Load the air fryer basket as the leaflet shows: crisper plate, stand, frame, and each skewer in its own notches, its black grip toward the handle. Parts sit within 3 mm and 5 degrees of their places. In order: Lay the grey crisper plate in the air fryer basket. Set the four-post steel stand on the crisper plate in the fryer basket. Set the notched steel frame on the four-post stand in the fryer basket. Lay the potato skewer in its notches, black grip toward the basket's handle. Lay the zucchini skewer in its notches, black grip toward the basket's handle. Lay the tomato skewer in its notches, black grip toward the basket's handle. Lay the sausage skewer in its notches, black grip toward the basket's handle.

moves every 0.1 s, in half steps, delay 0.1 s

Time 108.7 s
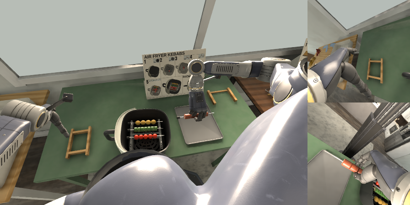C553 R548647335502600499514498401019t515529624i524563626m506563625r490542556l478542551e615595359 L404626314500600500569500427096t517531614i523378616m504377622r486378616l466383593e428549220

R387500444498504501500e390512524
R387502444498506501500e388510514
R387502444498506501500
R389504443499504503500
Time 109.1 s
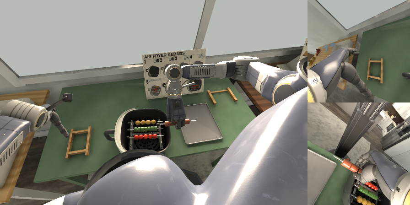C553 R519647322503600497511497401019t515529624i524563626m506563625r490542556l478542551e589598362 L404626314500600500569500427096t517531614i523378616m504377622r486378616l466383593e428549220

R390504445499504503500
R390506447499506503500
R400510450499506503500
R427518463e424492475
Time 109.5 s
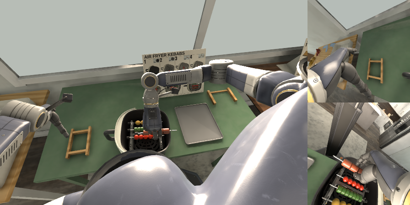C553 R498648312503600496508496400019t515529624i524563626m506563625r490542556l478542551e565599358 L404626314500600500569500427096t517531614i523378616m504377622r486378616l466383593e428549220

R453522477
R477520489501502502500
R492514496
hold
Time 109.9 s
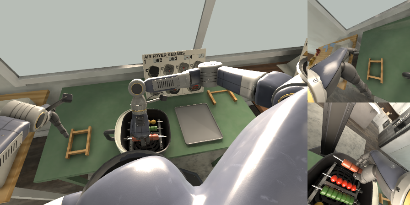C553 R491652309502600496506496400019t515529624i524563626m506563625r490542556l478542551e558599354 L404626314500600500569500427096t517531614i523378616m504377622r486378616l466383593e428549220

hold
hold
R504514499499500503500
R504528499
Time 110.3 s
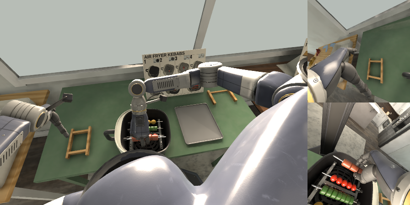C553 R491654309501600496507496400019t515529624i524563626m506563625r490542556l478542551e559599354 L404626314500600500569500427096t517531614i523378616m504377622r486378616l466383593e428549220

R504550500
R504568499499502503500
R504564499e500516489
R502548499501500502500
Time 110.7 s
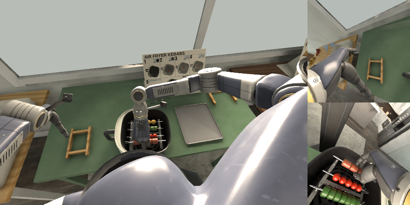C553 R491665309500600495506495400019t515529624i524563626m506563625r490542556l478542551e560604351 L404626314500600500569500427096t517531614i523378616m504377622r486378616l466383593e428549220

R502534499
R504524499
R502516499
R502510499
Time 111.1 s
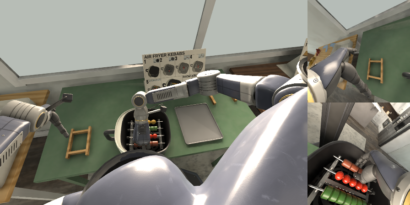C553 R491671309500600495506495400019t515529624i524563626m506563625r490542556l478542551e559606350 L404626314500600500569500427096t517531614i523378616m504377622r486378616l466383593e428549220

R502504499500502500500
R502502499
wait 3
Rt501506499i499496499m500497499
Rt500501500i500499500m500499500
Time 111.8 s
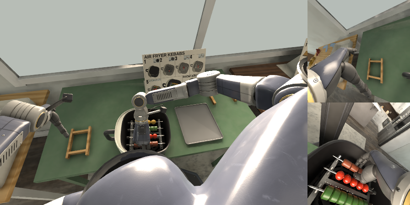C553 R491672309500600495505495400019t514528624i524563626m506563625r490542556l478542551e559606349 L404626314500600500569500427096t517531614i523378616m504377622r486378616l466383593e428549220

Rt500499500i500502500m500502500
Rt500498500i500503500m500503500
Rt500498500i500503500m500503500
hold
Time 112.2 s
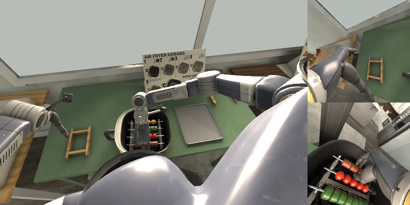C553 R491672309500600495505495400025t514526624i524566626m506566625r490542556l478542551e559606350 L404626314500600500569500427096t517531614i523378616m504377622r486378616l466383593e428549220

hold
Ri500501500m500501500
hold
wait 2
R504482499
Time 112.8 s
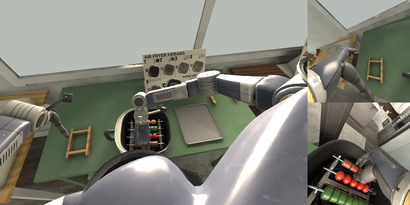C553 R491672309500600495505495400027t514526624i524568626m506568626r490542556l478542551e559606349 L404626314500600500569500427096t517531614i523378616m504377622r486378616l466383593e428549220

R502458499
R501428502t501500500i500501500r500500503l500498504
R499404503r500499503l500499503e495456527
R489394504r500498507l501498505e482446526
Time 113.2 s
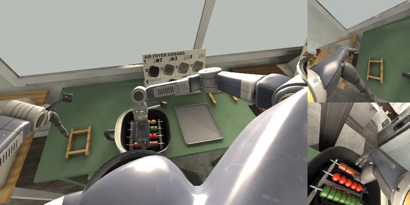C553 R490653310500600496505496400027t515526624i524568626m506568626r490541559l478541554e560601354 L404626314500600500569500427096t517531614i523378616m504377622r486378616l466383593e428549220

R478394508r500500504l500500503e470446516
R466400511i500499500r500500503l500500503e460444507
R460412513r500500502l500500502e455444500
R467432510
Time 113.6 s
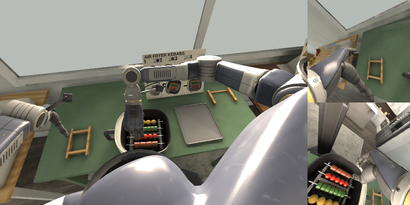C553 R482632312500600495505495400027t515526624i524568626m506568626r490541564l478540558e552589356 L404626314500600500569500427096t517531614i523378616m504377622r486378616l466383593e428549220

R479452506r500500502l501500501
R489474504r500500502l501500501
R496490501
R500498500l500499501
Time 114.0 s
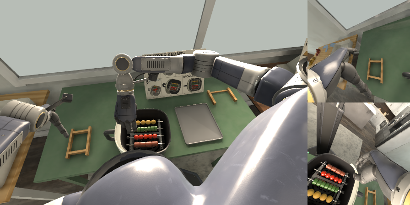C553 R479626313500600495505495400027t515526624i524567626m506568626r490540566l479540559e549585355 L404626314500600500569500427096t517531614i523378616m504377622r486378616l466383593e428549220

hold
hold
hold
hold
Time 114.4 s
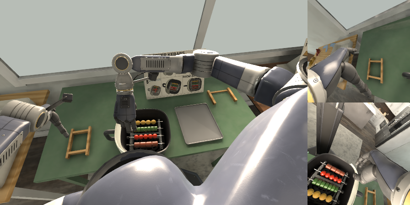C553 R479627313500600495505495400027t515526624i524567626m506568626r490540566l479539559e549585355 L404626314500600500569500427096t517531614i523378616m504377622r486378616l466383593e428549220

hold
hold
hold
hold
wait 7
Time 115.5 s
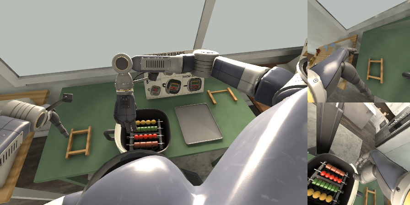C553 R479627313500600495505495400027t515526624i524567626m506568626r490540566l479539559e549585355 L404626314500600500569500427096t517531614i523378616m504377622r486378616l466383593e428549220

done
